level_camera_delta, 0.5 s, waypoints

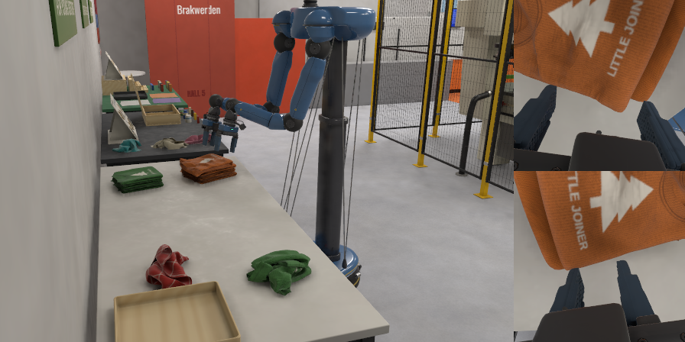R -256 651 2456, -19 97 -17, -72 -26 -64, 39. L -164 652 2344, -19 97 -17, 72 26 64, 91. Base. Camera 800, 0 31 95, 100 0 0

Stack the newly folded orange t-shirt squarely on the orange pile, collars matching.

R528522516494500506495 L517521523495500506443 B501500500
